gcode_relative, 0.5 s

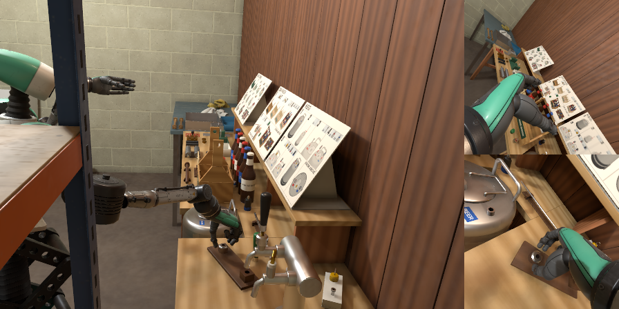R 523 -448 845, -1 -1 -100, 98 -18 -1, 39, tips 15 20 124, 24 74 125, 6 74 125, -10 41 66, -22 39 60. L 475 147 1277, 72 -69 -8, -69 -72 2, 96, tips 15 12 123, 21 -106 124, 4 -106 125, -13 -107 122, -28 -104 102. Base. Camera -160 -1253 1494, 62 72 -31, 77 -64 6

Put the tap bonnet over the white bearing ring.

T1 G91 G1 X-0.5 Y-0.1 Z-14.6 A0.0 B0.0 C0.0 S39.1
